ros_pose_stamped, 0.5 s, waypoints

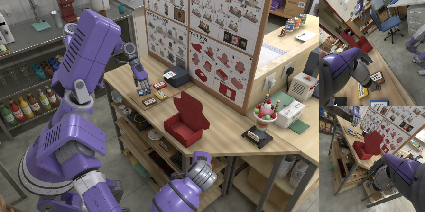R 472 -235 987, 7 15 -99, 38 91 17, 25, tips 15 27 124, 24 67 126, 7 67 126, -10 40 66. L 340 366 964, 0 0 -100, -40 92 0, 76, tips 15 -1 125, 21 -92 126, 4 -93 125, -12 -93 121. Base. Camera 267 -753 1800, 11 75 -66, 98 -20 -6
right_pose: {position: {x: 0.4716, y: -0.2346, z: 0.9875}, orientation: {x: 0.198, y: 0.977, z: 0.083, w: 0.019}}
right_gripper: {position: 0.0255}
right_thumb: {thumb_x: 0.0150, thumb_y: 0.0265, thumb_z: 0.1242}
right_index: {index_x: 0.0238, index_y: 0.0668, index_z: 0.1257}
right_middle: {middle_x: 0.0066, middle_y: 0.0672, middle_z: 0.1256}
right_ring: {ring_x: -0.0104, ring_y: 0.0405, ring_z: 0.0656}
left_pose: {position: {x: 0.3398, y: 0.3660, z: 0.9637}, orientation: {x: -0.205, y: 0.979, z: -0.002, w: 0.001}}
left_gripper: {position: 0.0760}
left_thumb: {thumb_x: 0.0152, thumb_y: -0.0015, thumb_z: 0.1248}
left_index: {index_x: 0.0207, index_y: -0.0922, index_z: 0.1256}
left_middle: {middle_x: 0.0039, middle_y: -0.0928, middle_z: 0.1254}
left_ring: {ring_x: -0.0125, ring_y: -0.0929, ring_z: 0.1215}
base: {forward: 0.0000, left: 0.0000, turn_left: 0.000}

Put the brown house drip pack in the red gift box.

right_pose: {position: {x: 0.4719, y: -0.2362, z: 0.9869}, orientation: {x: 0.198, y: 0.977, z: 0.083, w: 0.018}}
right_thumb: {thumb_x: 0.0153, thumb_y: 0.0268, thumb_z: 0.1249}
right_middle: {middle_x: 0.0066, middle_y: 0.0671, middle_z: 0.1256}
right_ring: {ring_x: -0.0104, ring_y: 0.0405, ring_z: 0.0657}
left_pose: {position: {x: 0.3402, y: 0.3645, z: 0.9642}, orientation: {x: -0.205, y: 0.979, z: -0.002, w: 0.002}}
left_gripper: {position: 0.0763}
left_thumb: {thumb_x: 0.0153, thumb_y: -0.0019, thumb_z: 0.1247}
left_index: {index_x: 0.0208, index_y: -0.0916, index_z: 0.1256}
left_middle: {middle_x: 0.0039, middle_y: -0.0930, middle_z: 0.1254}
left_ring: {ring_x: -0.0125, ring_y: -0.0927, ring_z: 0.1215}
base: {forward: 0.0005, left: 0.0207, turn_left: -0.067}
